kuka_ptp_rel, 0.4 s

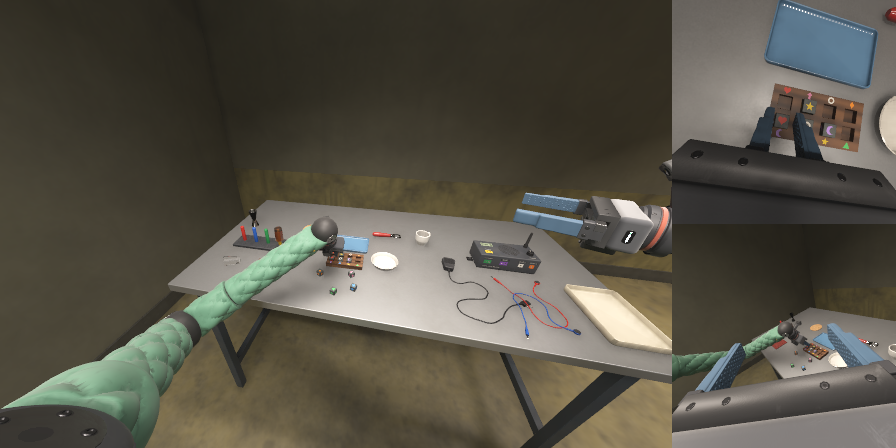R joints 34 37 -3 136 -89 62 0, 595 -160 444, 38 92 -7, 92 -38 -7, 110. L joints 36 40 -33 109 -149 92 46, 833 305 52, 52 9 -85, 17 -99 0, 26. Torso joints 681. Camera 147 31 615, 81 30 -50, 35 -94 0

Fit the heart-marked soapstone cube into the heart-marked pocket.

L: PTP_REL {A1 -0.72, A2 -0.08, A3 -0.37, A4 -0.44, A5 -0.62, A6 -1.07, A7 0.14}
